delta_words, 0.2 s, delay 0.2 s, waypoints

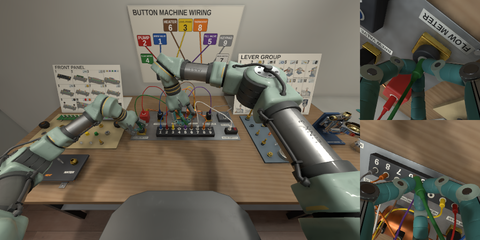R 20 384 410, 28 96 -5, -94 29 19, 9, tips 0 -15 145, 10 7 144, -9 6 144. L -217 498 484, 27 88 39, -42 47 -77, 8, tips 0 12 143, 9 -9 144, -9 -8 143. Base. Head 0 42. Camera 549, 0 68 74, 100 0 0

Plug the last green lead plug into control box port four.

R left 1 away 1 tipaway 0 close 9t500505498i484494490m515498493 L down 9 tipnear 1 open 1t500491495i474512482m527512480 B500500500 E500500
